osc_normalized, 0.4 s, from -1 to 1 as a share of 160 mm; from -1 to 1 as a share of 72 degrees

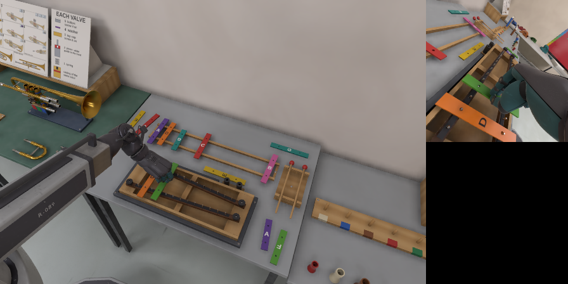R 596 65 80, 4 -3 -100, 33 -94 4, 1, tips 15 39 121, 23 48 119, 6 60 124, -8 29 65, -17 31 57. Base. Camera 263 -474 1000, 48 43 -76, 68 -74 1

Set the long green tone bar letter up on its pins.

[0.003, 0.001, -0.022, 0.000, 0.000, 0.000, 1.00, 0.000, 0.000, 0.000, 0.000, 0.000, 0.000, 0.000, 0.000, 0.000, 0.000, 0.000, 0.000, 0.000, 0.000, 0.000, 0.000, 0.000, 0.000]
